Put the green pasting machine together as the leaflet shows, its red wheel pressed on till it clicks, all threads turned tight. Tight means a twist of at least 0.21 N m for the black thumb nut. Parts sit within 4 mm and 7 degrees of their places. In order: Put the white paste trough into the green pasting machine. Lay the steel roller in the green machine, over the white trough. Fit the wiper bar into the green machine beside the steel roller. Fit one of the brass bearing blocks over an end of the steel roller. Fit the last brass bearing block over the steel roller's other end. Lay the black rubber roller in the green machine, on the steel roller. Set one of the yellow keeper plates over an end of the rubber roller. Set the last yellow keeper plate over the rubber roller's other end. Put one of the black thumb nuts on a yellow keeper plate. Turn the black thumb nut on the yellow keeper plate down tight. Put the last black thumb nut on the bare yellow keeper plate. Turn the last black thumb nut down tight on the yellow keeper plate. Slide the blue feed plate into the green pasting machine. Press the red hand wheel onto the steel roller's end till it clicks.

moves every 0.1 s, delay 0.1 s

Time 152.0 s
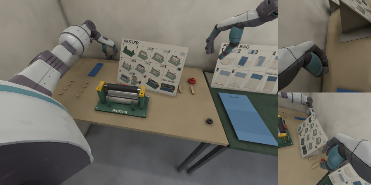C545 R586556372499600502456498590034t521531653i534585655m509585654e626536244 L440612480498599513403502474018t521463653i534426654m510423655e402569361 E547545

L500436501
L501435500
L501435500
L503437496499498500500
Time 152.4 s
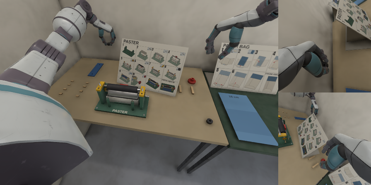C545 R586556372499600502456498590034t521531653i534585655m509585654e626536244 L440585480498599513403502474018t521463653i534426654m510423655e403560363 E547545

L507440488499494500500t503475492e492482499
L510451480499489500500e473484490
L511469474499486499500e455481479
L513483471499485498500e448473473
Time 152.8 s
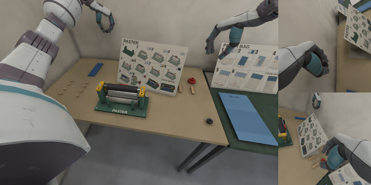C545 R586556372498600502456498590034t521531653i534585655m509585654e626536244 L443561474497599511407501463018t522463653i534426654m510423655e399551363 E547545

L514489470499484498500
L516493470499483498500
L519498468499483497500
L520500467499484497500e469440468
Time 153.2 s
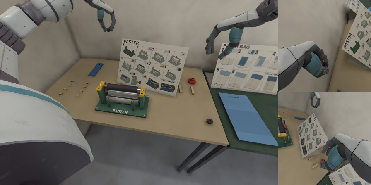C545 R586556372499600502456498590034t521531653i534585655m509585654e627536244 L450557461495599509419501442018t522463653i534426654m510423655e379537351 E547545

L520500464499482497500
L522502458498478497500
L525501453498475498500
L526500450498474499500
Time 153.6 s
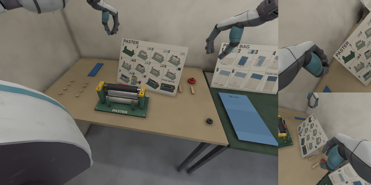C545 R586556372499600502456498590034t521531653i534585655m509585654e626536244 L459557444495600506440502420018t522463653i534426654m510423655e368513339 E547545

L527499450499473499500e501471489
L528500449499472499500
L529500447498471499500
L527500450498472500500
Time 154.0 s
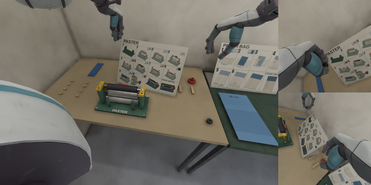C545 R586556372499600502456498590034t521531653i534585655m509585654e626536244 L471557422494600503476502403018t522463653i534426654m510423655e368499334 E547545

L524500456498475501500e521489516
L522500459498477501500e525481515
L521500459498478501500e531471513
L521500460498478501500e537463510
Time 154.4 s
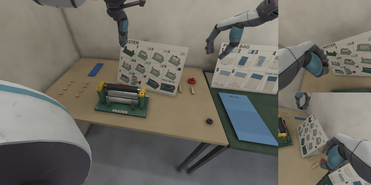C545 R586556372499600502456498590034t521531653i534585655m509585654e626536244 L481557402493600500513501401018t522463653i534426654m510423655e376493338 E547545

L523499458498477501500
L526499453498474502500
L529500448498471502500
L530503446497470502500
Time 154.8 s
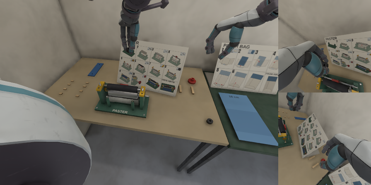C545 R586556372499600502456498590034t521531653i534585655m509585654e627536244 L491557383492600497547501412018t522463653i534426654m510423655e395475342 E547545

L529509448497471503500
L525519456497475503500e562481510
L519529466498481502500e550496514
L511539480498489500500
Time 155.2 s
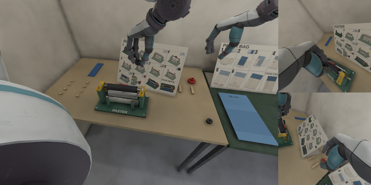C545 R586556372499600502456498590034t521531653i534585655m509585654e626536244 L502563362491599494577503436018t522463653i534426654m510423655e423460344 E547545

L505543491498494500500
L502545497e519521521
L501542499e508533526
L500534500e503529521
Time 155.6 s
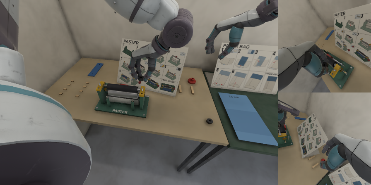C545 R586556372499600502456498590034t521531653i534585655m509585654e626536244 L504582358491599492581503442018t522463653i534426654m510423655e437464351 E547545

L499523501
L500511500
hold
hold
